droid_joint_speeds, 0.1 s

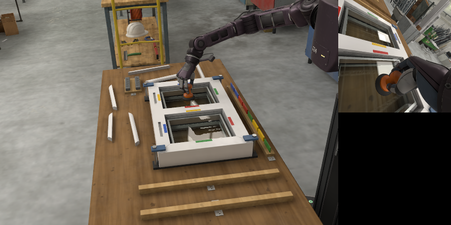R joints 53 56 -65 77 93 -48 -37, 545 -273 939, 1 0 -100, 70 71 1, 14, tips 13 23 104, 20 49 105, 5 50 105, -8 34 49, -18 34 44. Torso joints 768. Base. Camera 747 1107 1675, -7 -85 -52, -99 11 -5

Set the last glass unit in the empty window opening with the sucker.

[-0.12, -0.03, 0.07, -0.10, 0.17, 0.11, -0.22, 1.00, 0.004, 0.014, -0.012, 0.000, -0.010, -0.003, 0.004, -0.014, -0.004, 0.000, 0.000, 0.000, 0.000, 0.000, 0.000, 0.000, 0.000, 0.000, 0.00]
